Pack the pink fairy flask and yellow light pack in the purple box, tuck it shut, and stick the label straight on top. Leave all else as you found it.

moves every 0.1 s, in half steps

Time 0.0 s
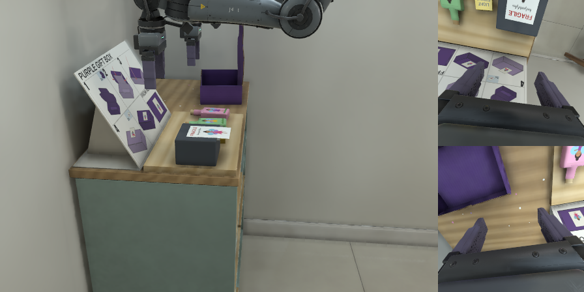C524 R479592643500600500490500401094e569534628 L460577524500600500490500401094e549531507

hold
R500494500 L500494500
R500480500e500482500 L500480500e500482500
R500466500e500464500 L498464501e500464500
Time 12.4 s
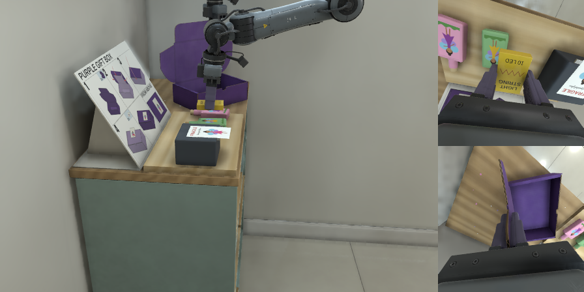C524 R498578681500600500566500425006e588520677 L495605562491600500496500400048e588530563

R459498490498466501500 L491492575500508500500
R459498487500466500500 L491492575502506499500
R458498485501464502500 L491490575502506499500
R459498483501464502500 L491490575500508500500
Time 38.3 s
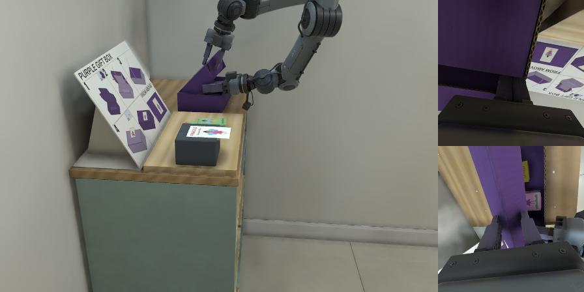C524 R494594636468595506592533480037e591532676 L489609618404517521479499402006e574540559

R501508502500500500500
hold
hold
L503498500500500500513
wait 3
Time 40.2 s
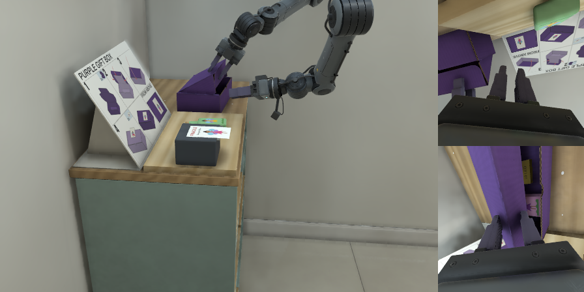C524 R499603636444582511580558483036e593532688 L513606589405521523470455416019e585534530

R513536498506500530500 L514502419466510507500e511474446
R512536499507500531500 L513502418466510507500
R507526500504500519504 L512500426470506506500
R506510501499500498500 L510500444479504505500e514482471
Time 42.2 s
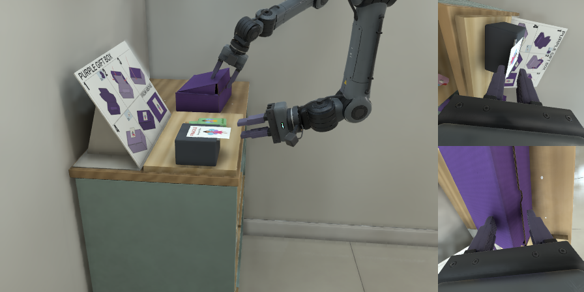C524 R504609635457590508588544481058e596534684 L516606515407527523473404503025e587513500

hold
hold
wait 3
L501502502
hold
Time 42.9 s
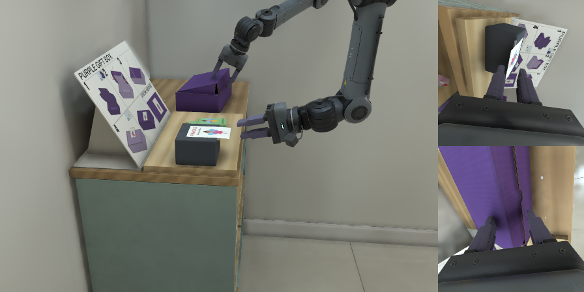C524 R504609635457590508588544481058e596534684 L516606516407528522472404503025e587514500

L501500502
hold
hold
R504516499 L477508506500500500497
R506530498 L454516510500502500495
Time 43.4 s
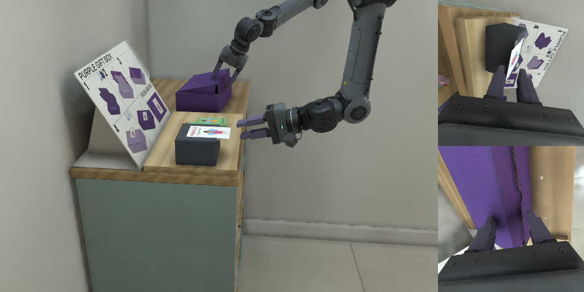C524 R505610635457590508588544481058e596534684 L514607516407528522472404503025e586514501

R504534499 L450514513
R504532499 L464510508
R504528499 L481506504
R502522499
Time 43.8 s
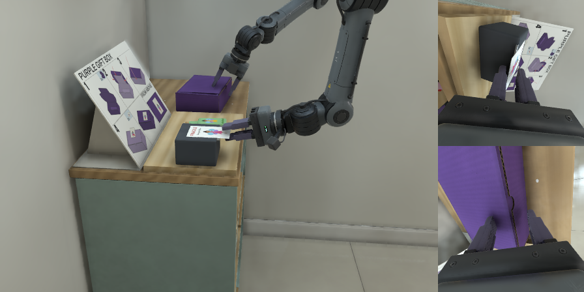C524 R505617635457590508588544481058e596534682 L506610518407527523473404503020e582517503

R502514499
hold
hold
R502504499500500497500 L500500500500500500480
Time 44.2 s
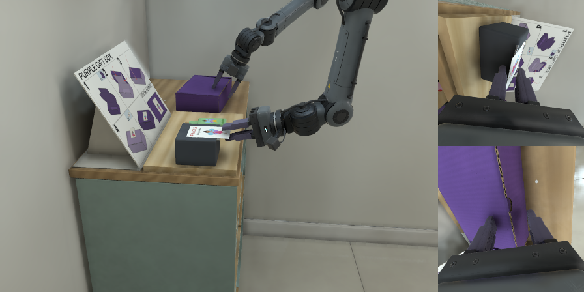C524 R505618635456590509588544481058e595534681 L506610518407527523472404503020e582517503

hold
hold
L502500499
hold
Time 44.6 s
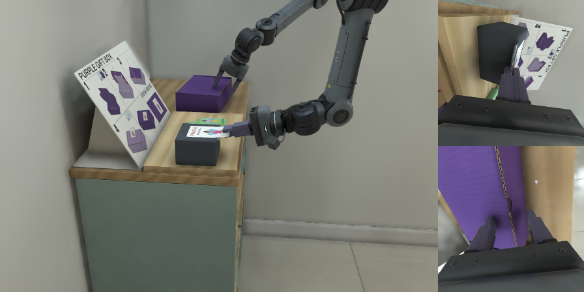C524 R505618635457590509588544481058e595534681 L506609518406526523474404503001e582517503

hold
hold
hold
R500462503499500498497 L515472507
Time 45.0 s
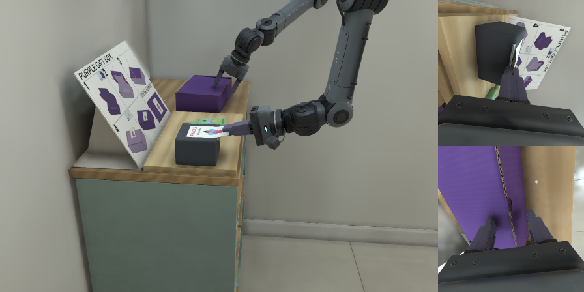C524 R505617635457590509588544481058e595534681 L506608518406525523474403503000e583517504

R491422509 L524438520
R467422530500500500480 L518446553500502497500
R446442552500502500463 L496474586500504500500
R434452566 L486492605500504503500
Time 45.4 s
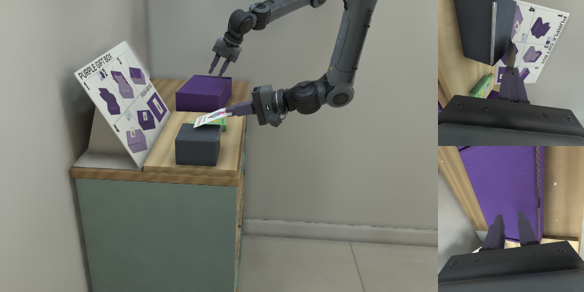C524 R497602643457590509588544481020e595533686 L507598532407527524473404503000e581509495

R436456562500500500473 L486496602500504503500
R436458562 L488500601501504502500
R439462560 L485500601501504502500
R464476535500502500500 L485500604501504502500
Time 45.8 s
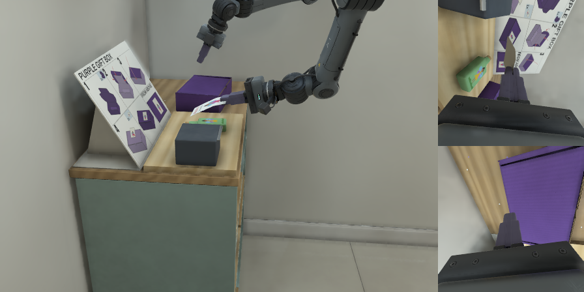C524 R483593656457590509588544480000e589530687 L504598555407525527475403504000e580515501

R490492510 L487498600501504502500e489536537
L488500598501504502500e487536541
L486500602500504503500
L486500602500504503500
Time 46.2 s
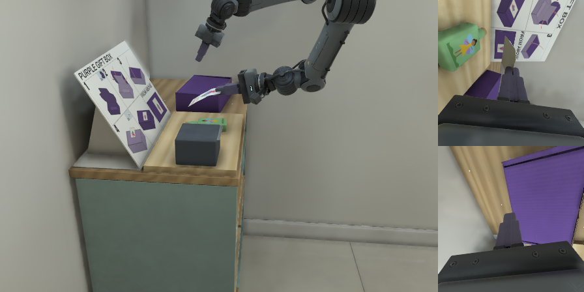C524 R483593656457590509588544480000e588530687 L500598578407523529477403504000e578524511

L487500600501504502500
L487498600501504502500
L486498602501504502500
L485500601500504500500
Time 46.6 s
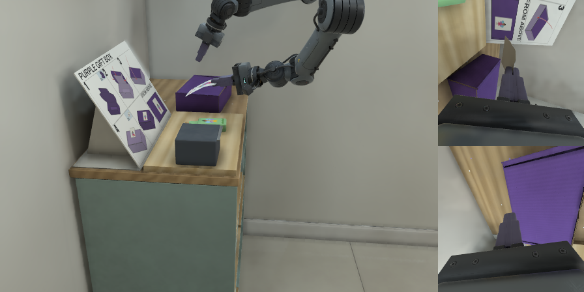C524 R483593656457590509588544480000e588530687 L498598598408522532479402504000e577532524

L487500600500504500500
L492500601
L501502602501502502500
L508504602
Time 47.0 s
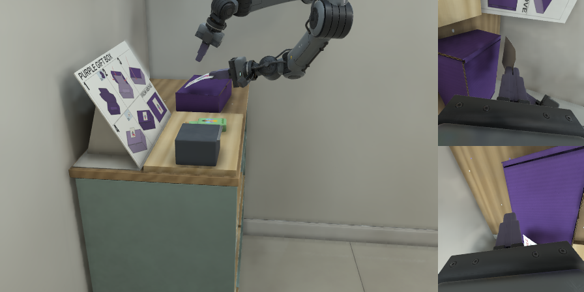C524 R483593656457590509588544480000e588530687 L496598623408521534480402504000e576538541

L514506600500502500500
L520506598
L521506590
R500500500 L515504556e501502553
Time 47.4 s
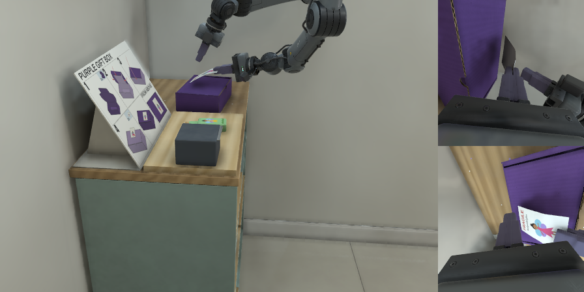C524 R483593656457590509588544480000e588530687 L499599644408521535480402504000e577541561

hold
hold
L500500500
R499504498 L501504502
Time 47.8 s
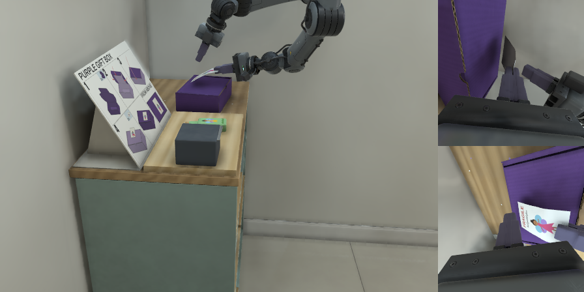C524 R483593656457590509588544480000e588530687 L500600645408521534479402505000e577541563

R491522487 L500520500
R483540475 L500538497500502500500
R479548470 L500548497
R482550471 L500546497
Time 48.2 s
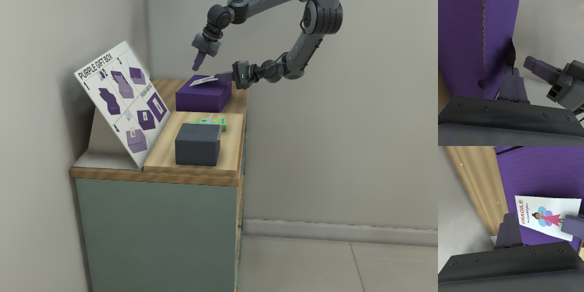C524 R479602650457590509588544480000e583527682 L500608644409521535480402505000e577540568

R489546484 L503528500
R497544495
R500542500
R502538499
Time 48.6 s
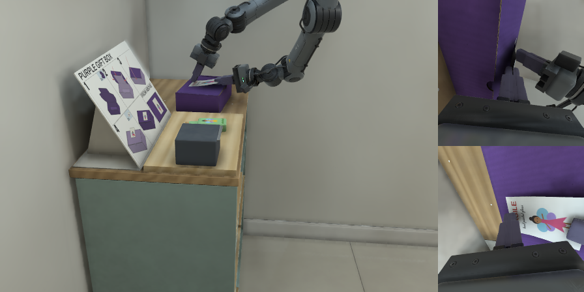C524 R478612649457590509588544480000e578525676 L500610644409521535480402505000e577540572

R502524499
hold
hold
L502496499500502500512
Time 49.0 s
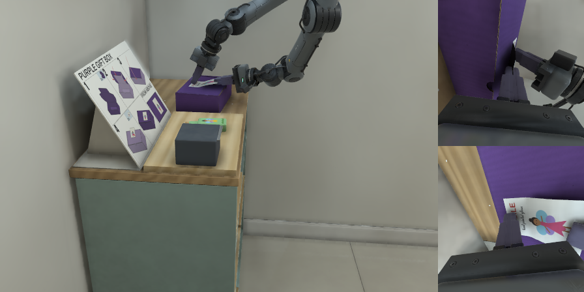C524 R478613649457590509588544480000e577524675 L500610644409521535480402505000e577540572

L502492499500502500515
hold
hold
hold
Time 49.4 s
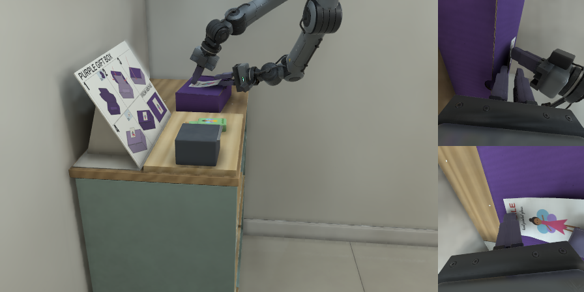C524 R478613649457590509588544480000e577524675 L500609644409521536479402505015e577540570

L503498498
L526494489
L551490479500498500496
L559500476
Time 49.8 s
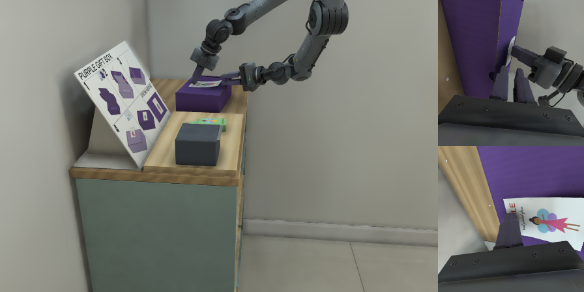C524 R478613649457590509588544480000e577524675 L508608641409521535479402505015e580540566

L552514483499500498491
L531540493
L515556504498498497500
L504536509e487494558
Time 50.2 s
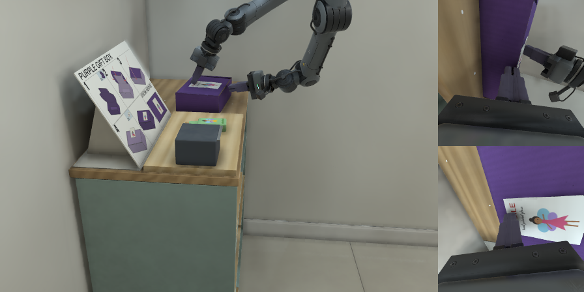C524 R478613649457590509588544480000e577524675 L514617641409523534477403506003e584540573

L504512502500500497500e476498524
L499502496e474500508
Le478500510
Le481500511
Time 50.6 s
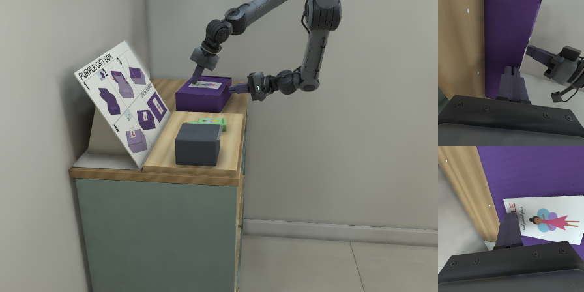C524 R478613649457590509588544480000e577524675 L514617641409524535477403505003e579539577

Le482500510
hold
Le484500509
hold
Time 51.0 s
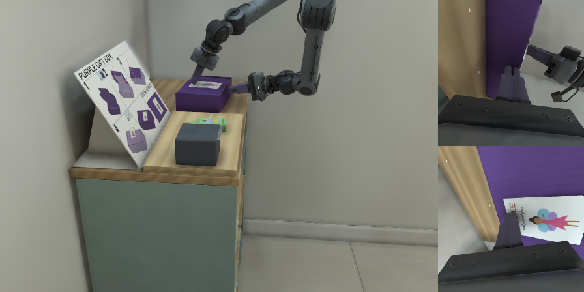C524 R478613649457590509588544480000e577524675 L514617641409523535477403506003e576539579

Le483498507
Le480498507
Le481500504
Le484500501
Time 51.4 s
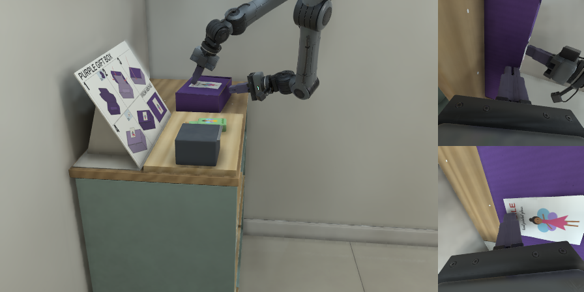C524 R478613649457590509588544480000e577524675 L514617641409524535477403505003e572538580

Le481500501
Le478498500
L497502500500500500495e480498502
L491510504e496498512
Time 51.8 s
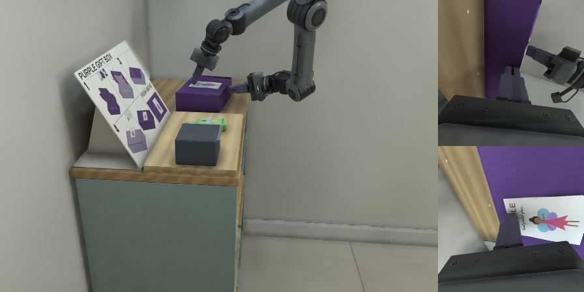C524 R478613649457590509588544480000e577524675 L513618641409523535477403505003e568538580

R504506499 L483518507499500498500e516496523
R522508497500500497500 L487514506e515496519
R545508491498500494500 Le505500507
R559510486499500491500
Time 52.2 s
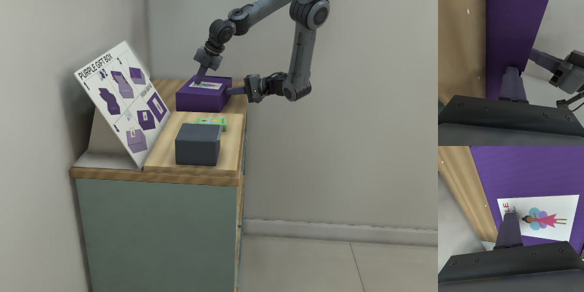C524 R483613648459591509588542480000e581526677 L511620642409524534477403506000e570538584

R560510488499500491500
R557510487499500491500
R560510488498500490500
R561510486498500490500
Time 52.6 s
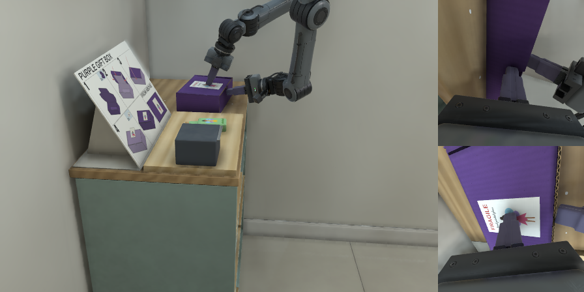C524 R494614645463593508590538479000e589531680 L511620642409524534476403506000e570538583

R560510488499500491500
R542508490
R521508495498498494500
hold
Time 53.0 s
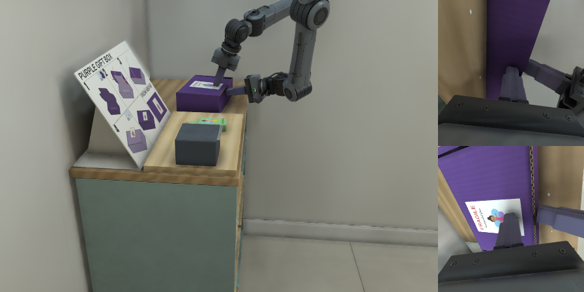C524 R500614644466594507591535480000e594533682 L511620642409524534476403506000e570538583

hold
R506474505500500497510 L514488468500500500510
R506444513499500498528e524508513 L526474440500500500533
R498442514e522506511 L520472437
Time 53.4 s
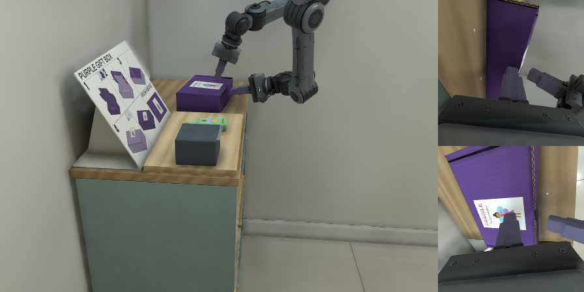C524 R501606645466594507592534479000e596534683 L515617633409525534476403506000e564539574

R498462518 L514480461500500500500e487504443
R498470521 L508482473e515508438
R503474518 L503478469e512504440
R501474516 L499476467e502500447
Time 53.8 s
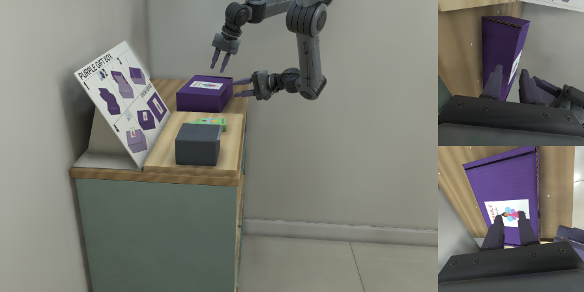C524 R501600650467594507592534479028e599535685 L516612626409525534476403506033e563539561

R498468521502500499526 L502472464501500502523e502498440
R498452536 L508460445e505492413
R497436544500500500538 L509448425501500502533e506482393
R496432549 L507444419e508474392
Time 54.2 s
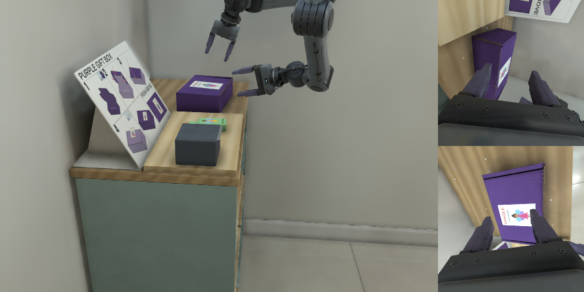C524 R500588658467594507592534479075e602536686 L518602613409525534476403506077e564537542

R498444543 L506452435e510476413
R499472523 L504474468e506486457
hold
hold
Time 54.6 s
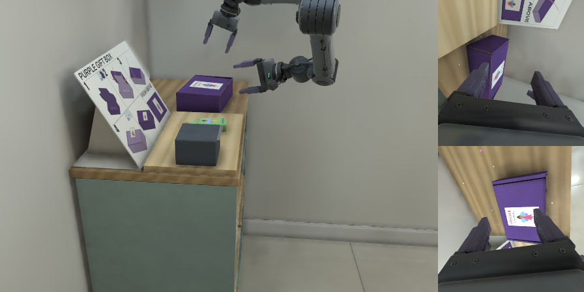C524 R500582662467594507592534479080e603536686 L518597607409524534476403505080e565534531

R500500500
hold
hold
hold
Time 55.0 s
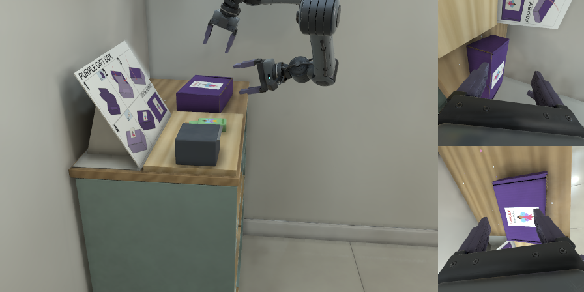C524 R500582662467594507592534479080e603536686 L519597607409524534476403505080e566534531

hold
hold
hold
hold
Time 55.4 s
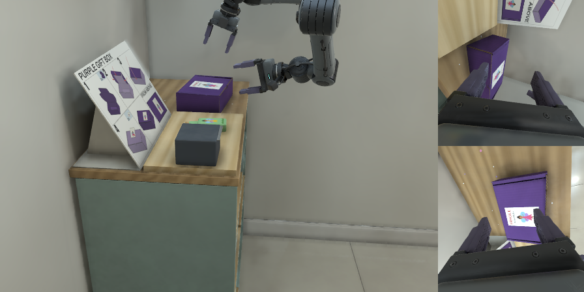C524 R500582662467594507592534479080e603536686 L519597607409524534476403505080e566534531

done
